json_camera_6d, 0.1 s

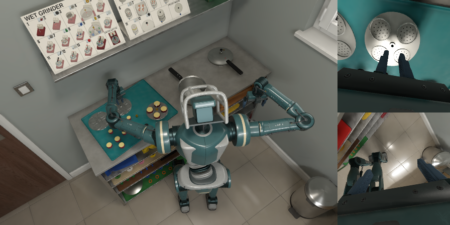R 538 -48 1568, 7 56 83, 100 -9 -2, 110. L -359 -77 1817, 8 57 82, 82 -50 27, 25. Base. Camera 1498, -7 -56 -82
{"right": {"position": [0.538, -0.048, 1.568], "rotation": [-0.066, -0.823, 0.564, 0.995, -0.094, -0.021], "gripper": 0.110}, "left": {"position": [-0.359, -0.077, 1.817], "rotation": [-0.561, -0.654, 0.508, 0.824, -0.500, 0.266], "gripper": 0.025}, "base": [0.000, 0.000, 0.000]}

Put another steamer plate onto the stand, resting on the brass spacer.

{"right": {"position": [0.538, -0.048, 1.568], "rotation": [-0.066, -0.823, 0.565, 0.995, -0.094, -0.021], "gripper": 0.110}, "left": {"position": [-0.366, -0.066, 1.839], "rotation": [-0.560, -0.658, 0.503, 0.825, -0.499, 0.266], "gripper": 0.025}, "base": [0.000, 0.000, 0.000]}
